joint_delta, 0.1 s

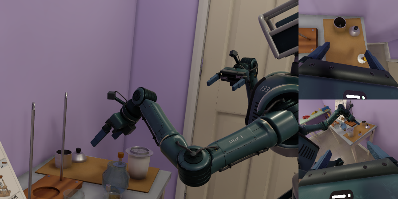R joints 9 49 46 144 -61 88 -3, 278 -220 301, 43 81 -39, 88 -48 -3, 110. L joints 57 35 -46 98 -137 81 30, 608 174 122, 62 -14 -78, -24 -97 -1, 110. Torso joints 263. Base. Camera 176 1342 515, 24 -95 -19, -96 -26 10

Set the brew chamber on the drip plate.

R500500500500500500499500 L517449486382430439521500 B500500500
